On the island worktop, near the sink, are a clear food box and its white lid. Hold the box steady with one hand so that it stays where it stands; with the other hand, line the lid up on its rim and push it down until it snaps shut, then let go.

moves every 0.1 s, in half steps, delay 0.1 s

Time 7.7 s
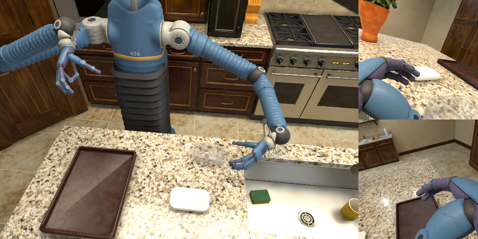C546 R406647442566562458441508420116t515473639i524611642m506611642r491531571e278668503 L561734422410540516524516596116t515527639i523389642m506389642r489388637e614722558

R554546460501490504500
R563556452501488504500
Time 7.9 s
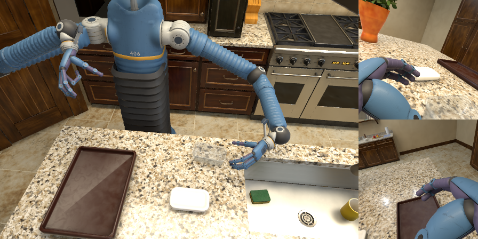C546 R411652439566563460443508418116t515473639i524611642m506611642r491531571e282671499 L561734422410540516524516596116t515527639i523389642m506389642r489388637e613722558

R569560450500488506500
R568560452500488506500
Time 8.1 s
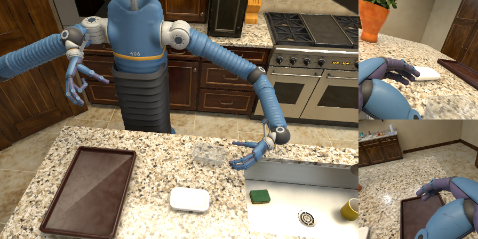C546 R419658434567565464447507415116t515473639i524611642m506611642r491531571e287674495 L561734422410540516524516596116t515527639i523389642m506389642r489388637e613722558

R568560452500490506500
R569560450500490506500
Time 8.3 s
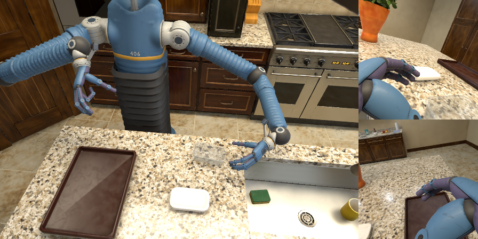C546 R426665428566567467450506413116t515473639i524611642m506611642r491531571e292677490 L561734422410540516524516596116t515527639i523389642m506389642r489388637e614722558

R569558450500488506500
R569560450500488506500
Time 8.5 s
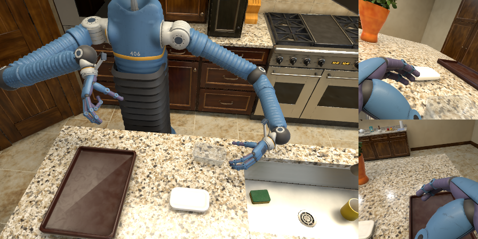C546 R432670424566568468453505412116t515473639i524611642m506611642r491531571e296678488 L561734422410540516524516596116t515527639i523389642m506389642r489388637e614722558

R569560450500488506500
R570560451500490506500
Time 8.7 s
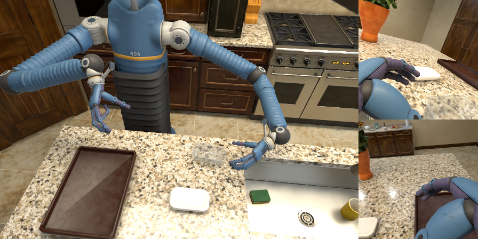C546 R439677419566570472457504410116t515473639i524611642m506611642r491531571e301681484 L561734422410540516524516596116t515527639i523389642m506389642r489388637e614722558

R570558451500490506500
R569560450500488506500
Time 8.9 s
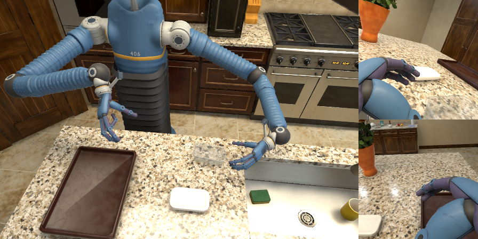C546 R447683414565572475461503408116t515473639i524611642m506611642r491531571e308683480 L561734422410540516524516596116t515527639i523389642m506389642r489388637e614722558

R569558448500488506500
R569558448500488506500
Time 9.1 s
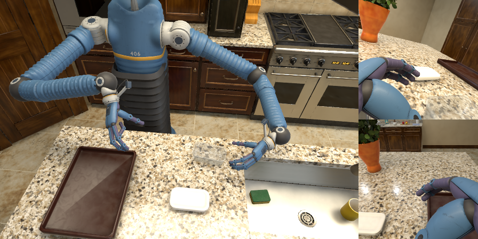C546 R456692407564574479466503406116t515473639i524611642m506611642r491531571e318687475 L561734422410540516524516596116t515527639i523389642m506389642r489388637e614722558

R569558450500490506500
R569558450500490506500
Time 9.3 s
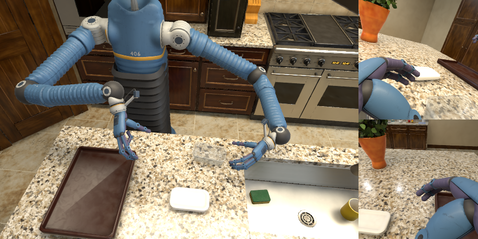C546 R462697403563575481469502405116t515473639i524611642m506611642r491531571e322688474 L561734422410540516524516596116t515527639i523389642m506389642r489388637e614722558

R569560450500488506500
R569558448500488506500
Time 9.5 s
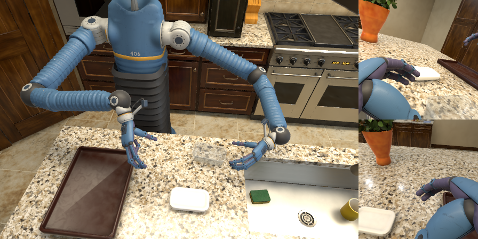C546 R470704398562577484473502404116t515473639i524611642m506611642r491531571e329689471 L561734422410540516524516596116t515527639i523389642m506389642r489388637e614722558

R569558448500490506500
R569558450500490506500
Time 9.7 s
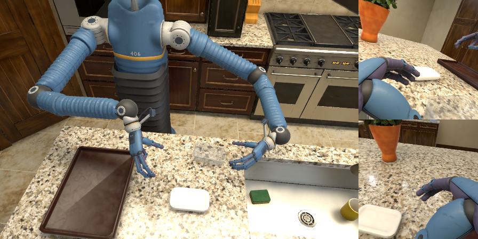C546 R477710392561579487477502403116t515473639i524611642m506611642r491531571e337691469 L561734422410540516524516596116t515527639i523389642m506389642r489388637e614722558

R568558452500490506500
R563554452498490506500
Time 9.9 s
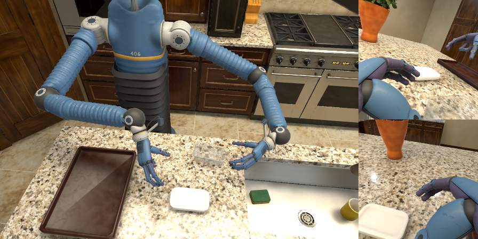C546 R485717387559580490481501402116t515473639i524611642m506611642r491531571e345692467 L561734422410540516524516596116t515527639i523389642m506389642r489388637e614722558

R557546459499492504500
R546538465499492504500
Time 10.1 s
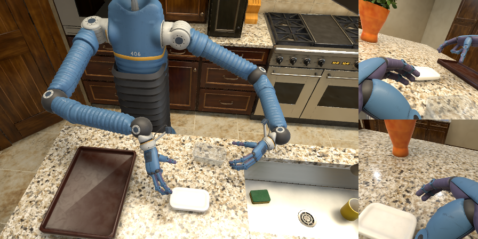C546 R492723382557582492485501401116t515473639i524611642m506611642r491531571e354693465 L561734422410540516524516596116t515527639i523389642m506389642r489388637e614722558

R535526474499494502500
R523516483499496502500
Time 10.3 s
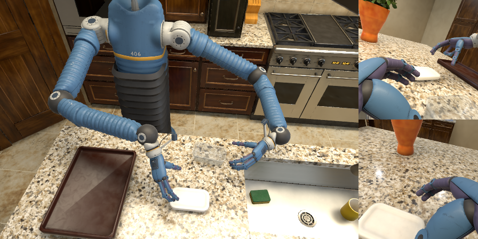C546 R498729377556583494489501401116t515473639i524611642m506611642r491531571e363694464 L561734422410540516524516596116t515527639i523389642m506389642r489388637e614722558

R511506493
hold
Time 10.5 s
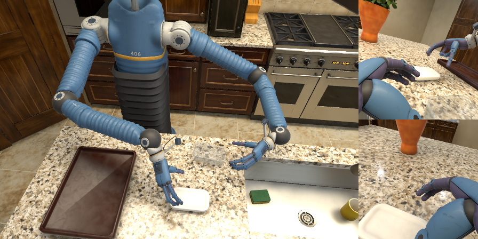C546 R500731376556583495490501401116t515473639i524611642m506611642r491531571e364694464 L561734422410540516524516596116t515527639i523389642m506389642r489388637e614722558

R497496501
hold
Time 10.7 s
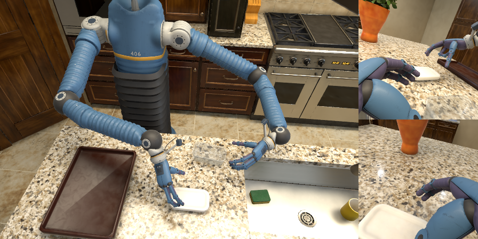C546 R501731375556583495490501401116t515473639i524611642m506611642r491531571e365694464 L561734422410540516524516596116t515527639i523389642m506389642r489388637e614722558

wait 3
R496492505
hold
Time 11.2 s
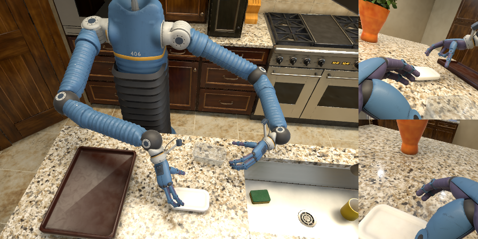C546 R501731375556583495490501401116t515473639i524611642m506611642r491531571e365694464 L561734422410540516524516596116t515527639i523389642m506389642r489388637e614722558

hold
hold
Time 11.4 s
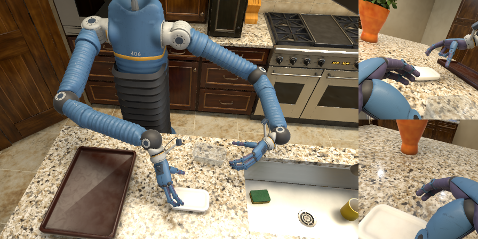C546 R500731376556583495490501401116t515473639i524611642m506611642r491531571e365694464 L561734422410540516524516596116t515527639i523389642m506389642r489388637e614722558

R509512499t500502501i500498500m500498500 L492518504t500498501i500503500m500502500r500502500
R520530497t500505502i500495500m500495500 L486540504501498498500t500499500i500501500m500501500r500505500
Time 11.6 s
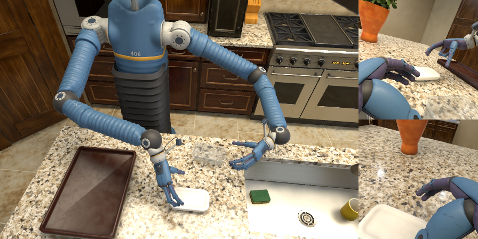C546 R500731376556583495490501401116t515473639i524611642m506611642r491531571e365694464 L561734422410540516524516596116t515527639i523389642m506389642r489388637e614722558

R527544495m500495500 L480554503t500495502i500503501m500502500
R527544495t500504501i500496500m500496500 L475550504t500498501i500503500m500504500
